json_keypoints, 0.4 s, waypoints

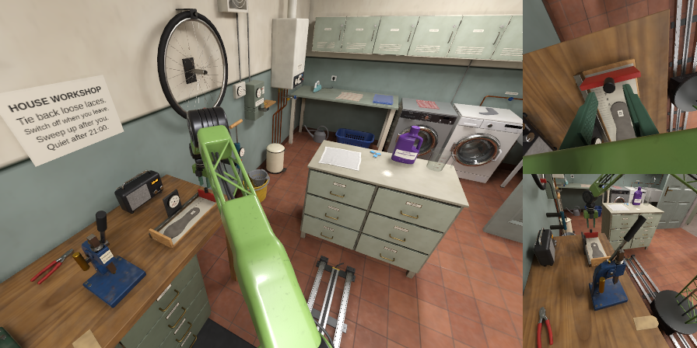R 1041 -256 120, 0 0 -100, -91 -42 0, 42. Camera 9 140 924, 65 -51 -56, -62 -78 0
{"arm": {"points": [1041.1, -256.7, 240.0, 1069.3, -243.4, 120.0, 1012.6, -269.4, 120.1]}}

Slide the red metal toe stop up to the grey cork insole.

{"arm": {"points": [1041.7, -255.6, 195.5, 1065.7, -244.2, 75.5, 1017.2, -266.4, 75.5]}}
